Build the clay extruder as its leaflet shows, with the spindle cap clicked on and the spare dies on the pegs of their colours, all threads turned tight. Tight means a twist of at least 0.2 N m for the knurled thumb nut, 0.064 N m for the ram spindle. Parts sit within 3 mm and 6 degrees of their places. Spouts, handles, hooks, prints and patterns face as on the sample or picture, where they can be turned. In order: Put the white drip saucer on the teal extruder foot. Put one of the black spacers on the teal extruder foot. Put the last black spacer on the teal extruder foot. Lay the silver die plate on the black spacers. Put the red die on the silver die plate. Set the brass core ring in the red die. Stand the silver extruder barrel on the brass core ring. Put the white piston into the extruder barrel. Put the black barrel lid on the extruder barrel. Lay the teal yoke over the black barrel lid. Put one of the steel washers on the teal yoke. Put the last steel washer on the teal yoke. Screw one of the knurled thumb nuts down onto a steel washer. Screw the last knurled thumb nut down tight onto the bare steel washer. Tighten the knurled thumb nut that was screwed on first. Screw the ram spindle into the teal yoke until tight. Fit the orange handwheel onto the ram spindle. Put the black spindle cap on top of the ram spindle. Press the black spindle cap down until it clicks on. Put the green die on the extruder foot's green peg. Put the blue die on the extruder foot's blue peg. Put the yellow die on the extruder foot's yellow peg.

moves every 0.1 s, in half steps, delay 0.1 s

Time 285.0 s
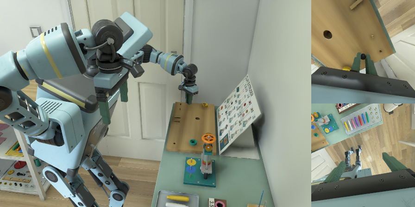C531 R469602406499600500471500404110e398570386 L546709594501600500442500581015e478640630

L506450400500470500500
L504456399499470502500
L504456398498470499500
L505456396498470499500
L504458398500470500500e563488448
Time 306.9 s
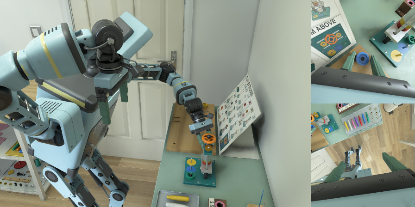C531 R469602406499600500471500404110e398570385 L560717500530576443412500453038e510659599

L500500500500500500490
L500500500500500500490
L500500500500500500490
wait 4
L493486491
L481472481500502500500
L462460463500504500500
L445460451502506501500
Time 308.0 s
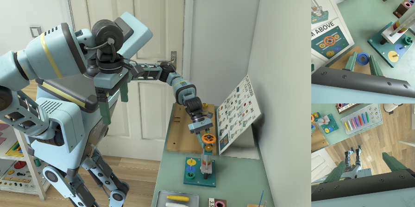C531 R469602406499600500471500404110e398570385 L559714498530576443412500453037e510658599

L433460442500506500500
L430462439500508500500
L430468435500508500500e523500459
L433474432499506502500e524502449
L440488430499506502500e523510440
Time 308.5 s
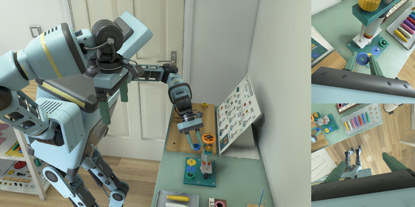C531 R469602406499600500471500404110e398570385 L542703483527577441409500459037e515658592

L453502428500506500500e521516435
L479524440500506500500
L507538456500506500500
L519540477
L519528490498502499500
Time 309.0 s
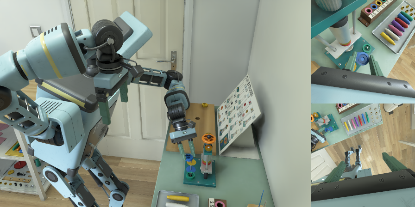C531 R469602406499600500471500404110e398569385 L533706467523577440407499464037e519662577

L511514498
hold
L500500500
hold
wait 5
L500504500
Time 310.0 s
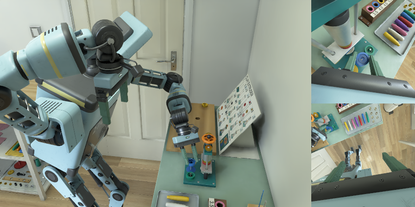C531 R469602406499600500471500404110e398569385 L536710465523576440407499464037e519664576

L500510500
L500512500
L500510500
L500514500
L500518500
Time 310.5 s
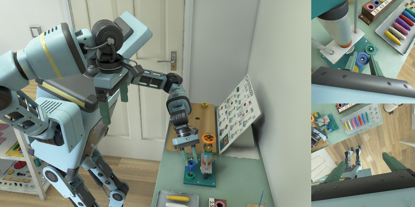C531 R469602406499600500471500404110e398569385 L536712465523576440407500464037e518665576

L500520500
L500520500
L500522500
L500520500
L500512500
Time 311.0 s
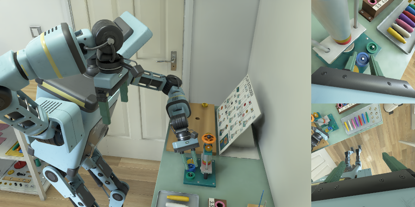C531 R469602406499600500471500404110e398569385 L536717465523576440407499464037e517668575

hold
hold
L499504502502500501510
L499504502502500501507
hold
hold
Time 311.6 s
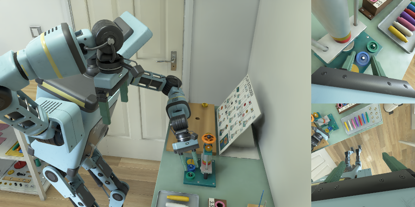C531 R469602406499600500471500404110e398569385 L536719465522577440407500464044e517669575

hold
hold
L495484513e503486516
L492470529e501476532
L496462541
L504460550
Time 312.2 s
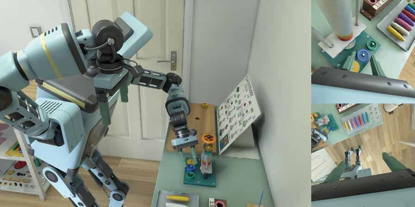C531 R469602406499600500471500404110e398570385 L534715469523577440407500464044e517667578

L516462569
L526466588
L532474601e464458589
L531480604e457458586
L531484604e452462581
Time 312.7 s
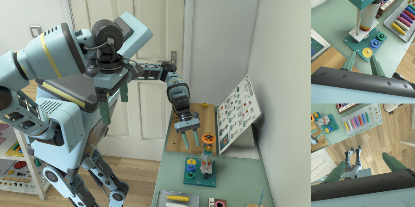C531 R469602406499600500471500404110e398570385 L540706491523577440407500464044e512657597

L529488604e449466573
L531490604
L534488603500500500505
L531494604
L531496604
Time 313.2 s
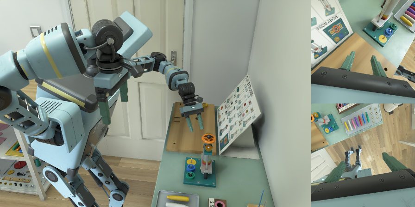C531 R469602406499600500471500404110e398569385 L548703519522577440407499465049e498649616

L533496605
L531498604
L531500604
L530502606
L533502605
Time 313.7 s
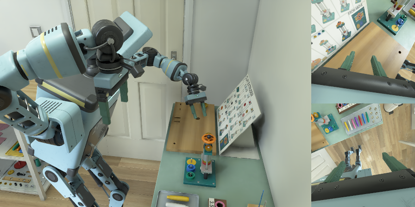C531 R469602406499600500471500404110e398569385 L557702547522577440406499465049e485644626

L533504605
L531506604
L531508604
L531512604
L532516602
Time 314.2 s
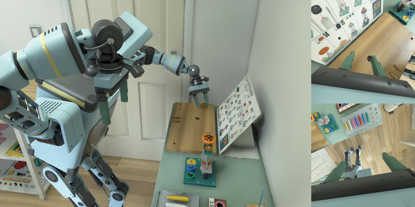C531 R469602406499600500471500404110e398569385 L565703575522576439406499465049e481643628

L529524597
L526528588
L518528562e526510486
L513522536
L507512515
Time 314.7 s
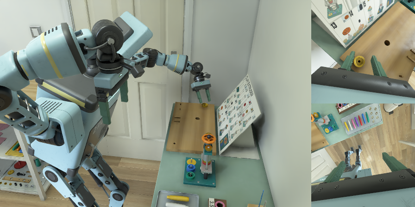C531 R469602406499600500471500404110e398570385 L572710597522576439406499465049e485646626

hold
hold
hold
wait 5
L499514502
L499528502
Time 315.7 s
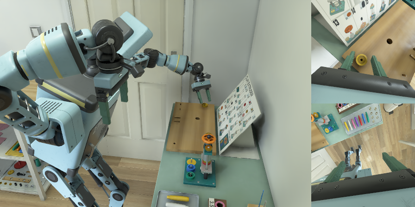C531 R469602406499600500471500404110e398570385 L572711598522576439406499465049e487646625

L498530499
L500520500
L500510500
hold
hold
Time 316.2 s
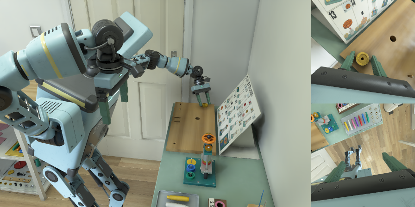C531 R469602406499600500471500404110e398570385 L572716598522576439406499465049e488648624

L500500500500500500460
L500500500500500500460
L500500500500500500460
hold
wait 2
L497484490
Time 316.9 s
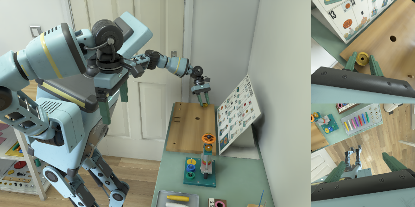C531 R469602406499600500471500404110e398570385 L572716598522576439406499465037e488648624

L492468474500502500500
L485460446
L477464420500504500500
L472470405500504500500
L471476403500504500500
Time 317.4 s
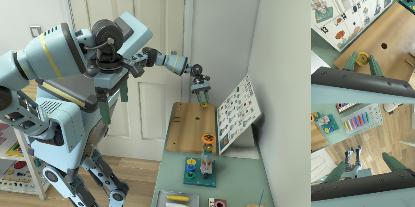C531 R469602406499600500471500404110e398570385 L569709588521577439406500466037e484645627

L471480401498504499500
L472484399498506499500
L472486399
L472488399500504500500
L470490398500504500500
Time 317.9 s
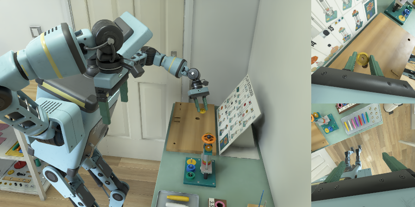C531 R469602406499600500471500404110e398570385 L561704561519577439405500470037e483644627

L470492398499506502500e530506481
L470494398e536504477
L471496401500504500500
L470498400500504500500
L470498398500504500500
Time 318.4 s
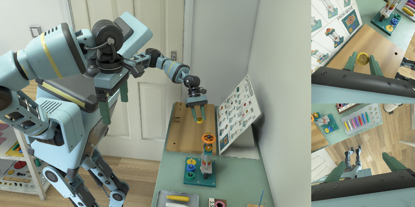C531 R469602406499600500471500404110e398570385 L554702534516577438404500474037e491646622

L472500399500504500500
L472502399498504499500
L472504399498504499500
L470506400500504500500e552514438
L470510400500504500500e551512433
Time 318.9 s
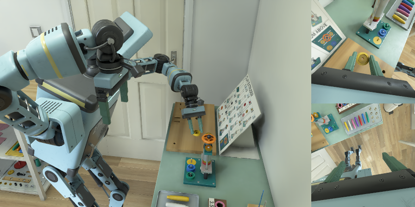C531 R469602406499600500471500404110e398570386 L546702507514577437403500477037e504651610

L471512401500504500500
L473522408500504500500
L478526418
L484526443500502500500
L490520467
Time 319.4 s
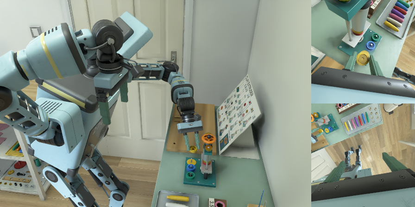C531 R469602406499600500471500404110e398570386 L538707481512577437402500481037e515656591

L496512488
L497506497
hold
hold
hold
hold
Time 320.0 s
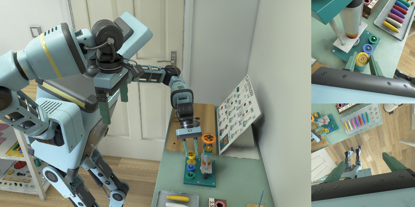C531 R469602406499600500471500404110e398570385 L537710477512577437402500481037e517659587

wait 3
L500504500
L502508501
L500510500
L500510500
L500512500
L500512500
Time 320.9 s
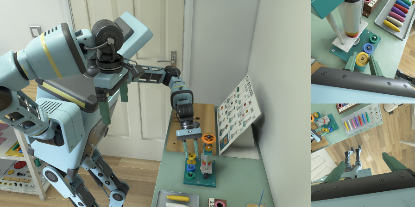C531 R469602406499600500471500404110e398570385 L537712477512577437402500481037e516660587

L500508500
hold
hold
L500514500
L500526500e499506496
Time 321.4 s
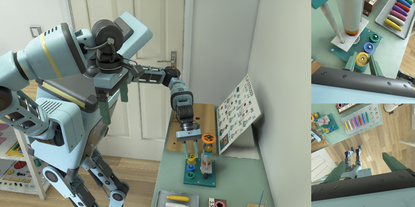C531 R469602406499600500471500404110e398570385 L537714477512577437402500481037e516660587

L500528500
L502516501
L499510502
hold
hold
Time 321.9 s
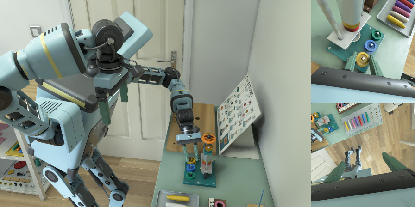C531 R469602406499600500471500404110e398570386 L537718477512577437402500481037e516662586

hold
L500504500502500501510
L500504500502500501507
hold
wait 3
L497486514
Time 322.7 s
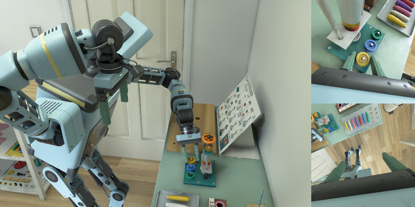C531 R469602406499600500471500404110e398570385 L537719477512577437402500481044e516662586

L494470528
L492458535
L488450534
L486436540
L482422545500500500540
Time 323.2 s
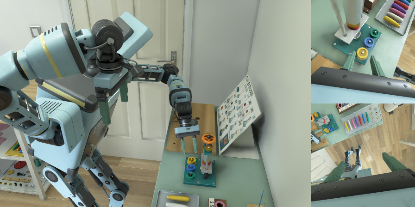C531 R469602406499600500471500404110e398570385 L535711484512577437402500481044e514658593

L478414551500500500540e476448555
L476416555500500500539
L476424555
L477438553
L483466543
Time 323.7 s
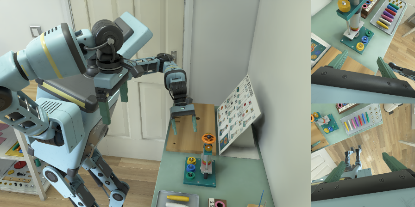C531 R469602406499600500471500404110e398570385 L530689498513577437402500481090e506646608

L490490528
L495502513
hold
hold
hold
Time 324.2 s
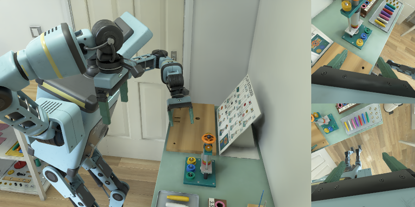C531 R469602406499600500471500404110e398570385 L527685504512577437402500481090e501644614

hold
hold
hold
hold
hold
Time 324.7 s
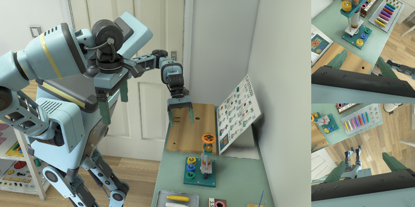C531 R469602406499600500471500404110e398570385 L527685504512577437402500481090e501644614

hold
hold
hold
hold
hold
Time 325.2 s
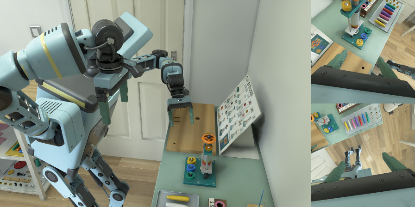C531 R469602406499600500471500404110e398570385 L527685504512577437402500481090e501644614

done
